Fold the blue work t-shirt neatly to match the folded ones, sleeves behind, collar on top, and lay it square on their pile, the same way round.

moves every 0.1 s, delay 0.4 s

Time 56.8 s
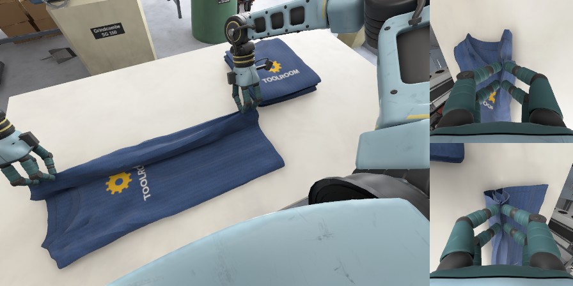C559 R526613353516592464537461416002t519490629i519508629m481510630r481492629e568529325 L390613294516592464463539584001t519511629i519494628m481492629r481507629e381545238

R496509509507500503500 L496509509
R496509509507500503500 L496509509501500501500
R497509508507500503500 L496509508
R497509507507500503500 L497509508
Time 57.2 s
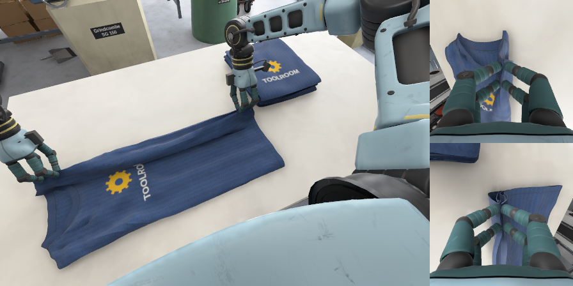C559 R525616356513594470538467414002t519490629i519507629m481510630r481492629e567529325 L389616297515592465463538585001t519511629i519494628m481492629r481507629e382546241

R497509506507500503500 L497509507
R497509506506500503500e496500501 L497509507
R497509506506500503500e495499501 L497510506
R497509506506500503500 L497510506
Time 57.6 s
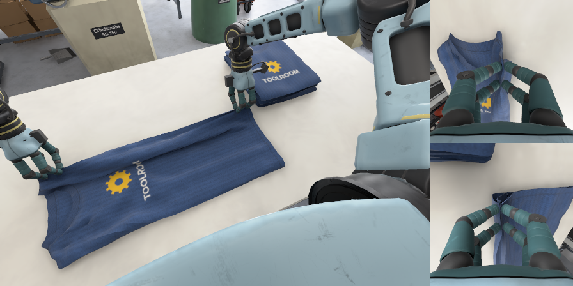C559 R524619360510597477539474411002t519490629i519507629m481510630r481492629e567529325 L387619300515593466463537585001t519511629i519494628m481492629r481507629e384548244

R498509506506500503500 L498509506
R498508505506500502500 L498508505
R499508505505500502500r500535473 L498507505
R499506503504500501500 L499506504
